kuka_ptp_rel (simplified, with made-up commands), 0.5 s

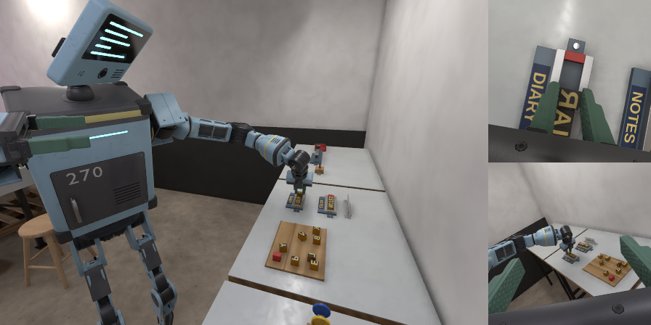R joints 72 38 -23 121 -75 56 -5, 412 -72 492, 14 99 -7, 98 -15 -13, 110. L joints 53 72 -48 69 -125 86 114, 372 712 51, -20 40 -90, 89 46 1, 24. Torso joints 483. Base. Camera 918 -134 578, -69 63 -36, 68 73 -3

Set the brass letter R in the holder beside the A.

L: PTP_REL {A1 -0.42, A2 -1.24, A3 -0.34, A4 -1.17, A5 -0.62, A6 -1.02, A7 0.32}
L: GRIP(15.5)
